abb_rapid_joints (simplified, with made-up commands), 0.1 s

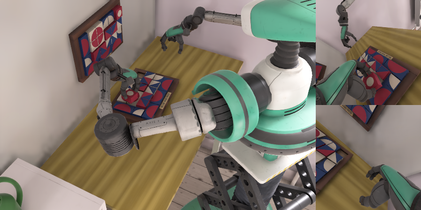R joints 79 24 -78 66 71 -51 5, 650 -51 93, 0 0 -100, 81 59 0, 57, tips 15 11 125, 24 83 126, 6 83 125, -10 40 66, -21 39 60. L joints 58 66 -58 95 103 -63 -52, 493 259 96, 0 0 -100, -34 94 0, 39, tips 15 -18 124, 23 -72 125, 6 -72 125, -10 -42 57, -22 -42 51. Torso joints 265. Base. Camera -404 698 1045, 59 -38 -72, -53 -85 1
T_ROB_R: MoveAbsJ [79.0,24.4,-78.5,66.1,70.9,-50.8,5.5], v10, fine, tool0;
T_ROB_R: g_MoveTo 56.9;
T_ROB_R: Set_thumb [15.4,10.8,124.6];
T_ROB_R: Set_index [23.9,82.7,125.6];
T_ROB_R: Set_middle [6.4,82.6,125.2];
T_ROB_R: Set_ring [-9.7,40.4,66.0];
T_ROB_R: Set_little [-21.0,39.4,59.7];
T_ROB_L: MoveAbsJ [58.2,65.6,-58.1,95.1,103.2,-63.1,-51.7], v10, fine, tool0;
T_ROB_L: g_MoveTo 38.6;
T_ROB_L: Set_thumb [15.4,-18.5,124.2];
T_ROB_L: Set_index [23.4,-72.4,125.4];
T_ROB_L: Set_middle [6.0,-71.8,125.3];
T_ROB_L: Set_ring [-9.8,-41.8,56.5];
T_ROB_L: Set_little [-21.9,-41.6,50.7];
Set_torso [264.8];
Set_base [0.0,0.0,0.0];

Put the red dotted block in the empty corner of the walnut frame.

T_ROB_R: g_MoveTo 56.2;
T_ROB_R: Set_thumb [15.4,11.0,124.6];
T_ROB_R: Set_middle [6.4,81.8,125.1];
T_ROB_R: Set_ring [-9.8,40.4,65.1];
T_ROB_R: Set_little [-21.6,39.4,59.2];
T_ROB_L: MoveAbsJ [62.2,55.2,-59.8,88.7,95.0,-61.7,-41.7], v500, fine, tool0;
T_ROB_L: g_MoveTo 24.0;
T_ROB_L: Set_thumb [15.9,-30.8,122.5];
T_ROB_L: Set_index [23.1,-66.2,124.3];
T_ROB_L: Set_middle [6.5,-65.0,123.2];
T_ROB_L: Set_ring [-9.8,-42.6,55.7];
T_ROB_L: Set_little [-21.6,-41.7,50.5];
Set_base [0.0,0.1,0.0];
